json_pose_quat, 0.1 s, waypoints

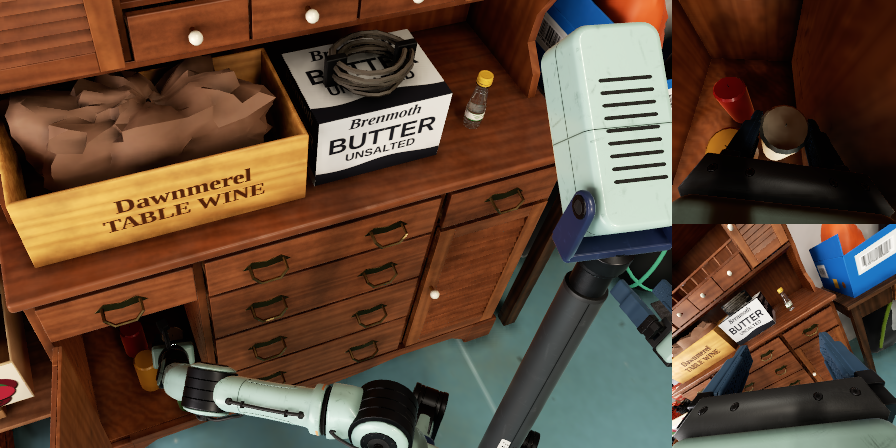R 207 -131 856, 71 69 -14, 61 -70 -37, 94. L 111 745 161, 61 46 -65, 58 -82 -5, 59. Camera -551 139 1763, 58 19 -79, 39 -92 7
{"right": {"position": [0.207, -0.131, 0.856], "rotation": [0.358, -0.741, -0.143, -0.550], "gripper": 0.094}, "left": {"position": [0.111, 0.745, 0.161], "rotation": [0.146, -0.868, -0.265, -0.393], "gripper": 0.059}}

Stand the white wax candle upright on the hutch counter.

{"left": {"position": [0.099, 0.739, 0.163], "rotation": [0.147, -0.870, -0.260, -0.393], "gripper": 0.049}}
